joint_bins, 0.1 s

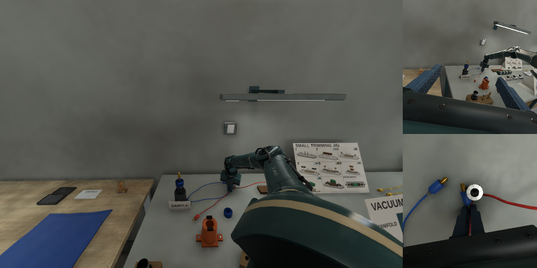R joints 81 73 -122 49 -70 53 48, 374 -700 15, 4 -14 -99, -97 -25 -1, 6. L joints 25 25 7 131 -83 76 -21, 383 111 400, 28 -96 -7, -96 -28 -3, 110. Torso joints 470. Base. Head -51 18. Camera 88 -72 592, 60 -74 -32, -78 -63 0

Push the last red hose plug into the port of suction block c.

129 129 128 129 127 128 129 1 128 128 128 128 128 128 128 255 128 128 128 128 128 128
